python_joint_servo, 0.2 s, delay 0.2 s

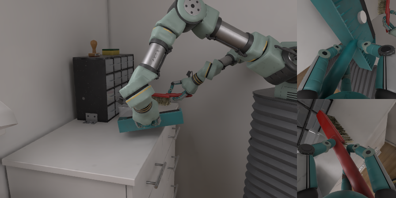R joints 97 -16 -109 79 67 -71 -85, 573 257 82, 70 32 -64, -45 -50 -74, 19, tips 0 -36 146, 7 5 146, -7 4 146. L joints 146 52 111 92 -92 -98 61, 280 581 85, 59 -52 -62, 60 -25 76, 17, tips 0 35 146, 7 -5 147, -4 -4 148. Torso joints 321. Camera -403 982 357, 84 -49 -23, -50 -87 0
right.servo_j([1.698, -0.276, -1.896, 1.373, 1.163, -1.237, -1.490])
right.gripper.move(0.019)
right.move_thumb(0.000, -0.036, 0.146)
right.move_index(0.007, 0.005, 0.146)
right.move_middle(-0.007, 0.004, 0.146)
left.servo_j([2.546, 0.902, 1.929, 1.599, -1.597, -1.711, 1.069])
left.gripper.move(0.017)
left.move_thumb(0.000, 0.035, 0.146)
left.move_index(0.007, -0.005, 0.147)
left.move_middle(-0.004, -0.004, 0.148)
torso.move(0.321)

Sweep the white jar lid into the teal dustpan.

right.servo_j([1.697, -0.275, -1.896, 1.378, 1.154, -1.239, -1.482])
right.gripper.move(0.004)
right.move_thumb(0.000, -0.024, 0.143)
right.move_index(-0.007, -0.007, 0.135)
right.move_middle(0.006, -0.006, 0.137)
left.servo_j([2.623, 0.916, 2.045, 1.150, -1.698, -2.083, 1.913])
left.gripper.move(0.016)
left.move_thumb(0.000, 0.026, 0.144)
left.move_index(-0.008, 0.004, 0.136)
left.move_middle(0.012, 0.008, 0.135)
